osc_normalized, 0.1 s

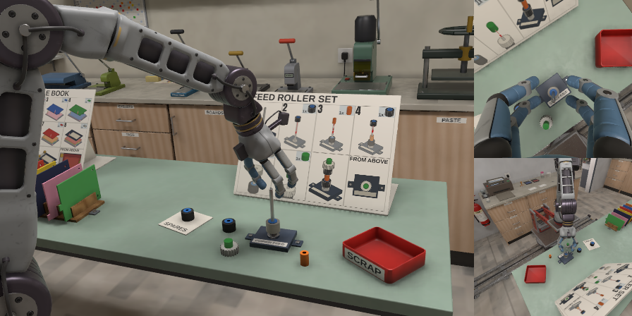R 773 -319 142, 30 -21 -93, -57 -82 0, 43, tips 19 -29 146, 18 30 146, -18 29 147, -18 -29 147. Camera -91 -617 552, 85 38 -35, 38 -92 -8

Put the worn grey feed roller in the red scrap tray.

[0.002, 0.001, -0.100, 0.000, 0.000, 0.000, 0.33, 0.000, 0.000, 0.000, 0.000, 0.000, 0.000, 0.000, 0.000, 0.000, 0.000, 0.000, 0.000]
